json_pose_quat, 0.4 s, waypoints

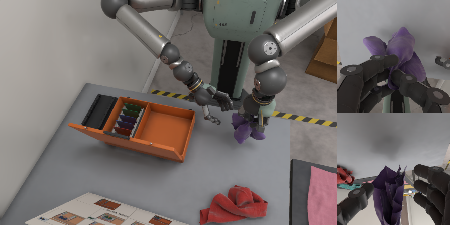R 520 17 117, 22 72 -66, -96 29 0, 55, tips 0 -37 145, 23 36 147, 0 36 147, -23 36 147. L 571 119 204, -14 -1 -99, 7 -100 0, 0, tips 0 5 142, 23 -3 144, 0 -12 147, -23 -4 144. Base. Camera 1040 26 896, -51 -23 -83, -29 95 -9
{"right": {"position": [0.520, 0.017, 0.117], "rotation": [0.329, -0.542, 0.734, 0.244], "gripper": 0.055, "thumb": [0.000, -0.037, 0.145], "index": [0.023, 0.036, 0.147], "middle": [0.000, 0.036, 0.147], "ring": [-0.023, 0.036, 0.147]}, "left": {"position": [0.571, 0.119, 0.204], "rotation": [0.000, 0.997, 0.036, -0.068], "gripper": 0.000, "thumb": [0.000, 0.005, 0.142], "index": [0.023, -0.003, 0.144], "middle": [0.000, -0.012, 0.147], "ring": [-0.023, -0.004, 0.144]}, "base": [0.000, 0.000, 0.000]}

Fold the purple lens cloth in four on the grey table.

{"right": {"position": [0.531, 0.017, 0.126], "rotation": [0.317, -0.591, 0.689, 0.276], "gripper": 0.056, "thumb": [0.000, -0.038, 0.145]}, "left": {"position": [0.571, 0.121, 0.216], "thumb": [0.000, 0.000, 0.140], "index": [0.023, -0.004, 0.144], "middle": [0.000, -0.004, 0.144]}}
